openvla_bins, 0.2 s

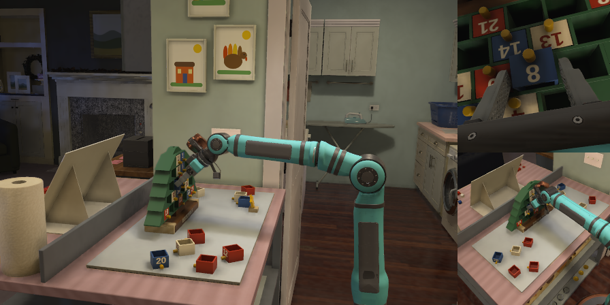R -189 114 1756, -70 66 28, -21 19 -96, 59. Base. Camera 638, 2 -98 -19

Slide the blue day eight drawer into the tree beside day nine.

128 128 128 128 128 128 150 128 128 128
